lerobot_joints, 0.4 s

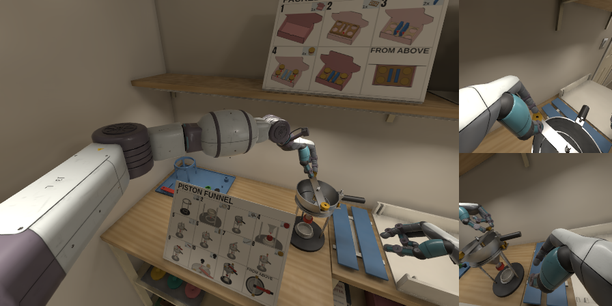R joints 57 100 -80 119 17 1 125, 517 -446 175, 27 71 -65, 93 -36 0, 10, tips 21 37 153, 23 80 154, 8 54 93. L joints 97 15 -91 79 92 -41 38, 734 -255 268, -29 -42 -86, -83 56 1, 9, tips 22 -36 153, 24 -76 155, 9 -56 79. Torso joints 553. Base. Camera 138 9 696, 85 9 -52, 10 -99 0
{"right_j1.pos": 57.4, "right_j2.pos": 99.6, "right_j3.pos": -80.2, "right_j4.pos": 119.2, "right_j5.pos": 16.8, "right_j6.pos": 0.9, "right_j7.pos": 124.8, "right_grip.pos": 8, "right_thumb_x.pos": 21.0, "right_thumb_y.pos": 36.7, "right_thumb_z.pos": 153.2, "right_index_x.pos": 23.2, "right_index_y.pos": 79.7, "right_index_z.pos": 154.5, "right_middle_x.pos": 8.1, "right_middle_y.pos": 54.4, "right_middle_z.pos": 92.8, "left_j1.pos": 96.5, "left_j2.pos": 14.8, "left_j3.pos": -91.2, "left_j4.pos": 78.6, "left_j5.pos": 92.0, "left_j6.pos": -40.9, "left_j7.pos": 38.0, "left_grip.pos": 8, "left_thumb_x.pos": 21.8, "left_thumb_y.pos": -36.3, "left_thumb_z.pos": 153.4, "left_index_x.pos": 23.6, "left_index_y.pos": -75.8, "left_index_z.pos": 154.8, "left_middle_x.pos": 8.9, "left_middle_y.pos": -55.8, "left_middle_z.pos": 78.8, "t1.pos": 553.1, "forward.pos": 0.0, "left.pos": 0.0, "turn_left.pos": 0.0}

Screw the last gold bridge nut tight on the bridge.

{"right_j1.pos": 57.7, "right_j2.pos": 99.7, "right_j3.pos": -80.4, "right_j4.pos": 119.2, "right_j5.pos": 16.8, "right_j6.pos": 1.0, "right_j7.pos": 124.8, "right_grip.pos": 8, "right_thumb_x.pos": 21.0, "right_thumb_y.pos": 36.4, "right_thumb_z.pos": 153.2, "right_index_x.pos": 23.0, "right_index_y.pos": 79.5, "right_index_z.pos": 154.4, "right_middle_x.pos": 8.0, "right_middle_y.pos": 54.5, "right_middle_z.pos": 93.0, "left_j1.pos": 90.3, "left_j2.pos": 6.1, "left_j3.pos": -78.1, "left_j4.pos": 58.4, "left_j5.pos": 111.5, "left_j6.pos": -61.7, "left_j7.pos": -7.8, "left_grip.pos": 0, "left_thumb_x.pos": 22.3, "left_thumb_y.pos": -46.1, "left_thumb_z.pos": 151.3, "left_index_x.pos": 24.6, "left_index_y.pos": -67.2, "left_index_z.pos": 152.4, "left_middle_x.pos": 8.9, "left_middle_y.pos": -55.0, "left_middle_z.pos": 79.4, "t1.pos": 552.7, "forward.pos": 0.1, "left.pos": 0.0, "turn_left.pos": 0.0}
